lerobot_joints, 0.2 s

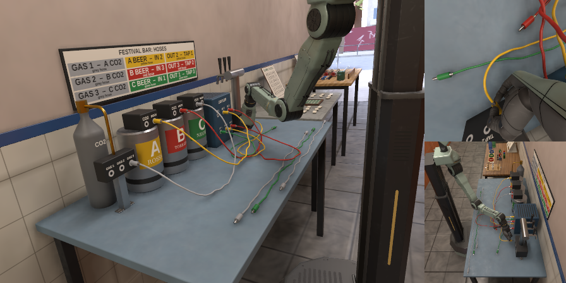R joints 54 31 74 0 -76 -153, 484 -608 864, 29 -85 -44, 10 49 -87, 3, tips 23 40 128, 25 70 131, 8 55 75, -13 52 66. Torso joints 639. Base. Camera 130 1064 1309, 32 -90 -31, -95 -31 -9
{"j1.pos": 53.7, "j2.pos": 31.1, "j3.pos": 73.9, "j4.pos": 0.3, "j5.pos": -76.0, "j6.pos": -152.6, "grip.pos": 2, "thumb_x.pos": 22.7, "thumb_y.pos": 40.4, "thumb_z.pos": 128.4, "index_x.pos": 24.5, "index_y.pos": 69.6, "index_z.pos": 130.6, "middle_x.pos": 7.9, "middle_y.pos": 54.7, "middle_z.pos": 74.6, "ring_x.pos": -13.5, "ring_y.pos": 52.3, "ring_z.pos": 66.3, "t1.pos": 639.3, "forward.pos": 0.0, "left.pos": 0.0, "turn_left.pos": 0.0}

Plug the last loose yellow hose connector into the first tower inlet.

{"j1.pos": 53.7, "j2.pos": 31.1, "j3.pos": 73.9, "j4.pos": 0.3, "j5.pos": -76.1, "j6.pos": -152.6, "grip.pos": 0, "thumb_x.pos": 24.1, "thumb_y.pos": 50.6, "thumb_z.pos": 123.5, "index_x.pos": 26.2, "index_y.pos": 60.4, "index_z.pos": 125.1, "middle_x.pos": 7.9, "middle_y.pos": 54.6, "middle_z.pos": 74.6, "ring_x.pos": -13.5, "ring_y.pos": 52.3, "ring_z.pos": 66.9, "t1.pos": 639.3, "forward.pos": 0.0, "left.pos": 0.0, "turn_left.pos": 0.0}
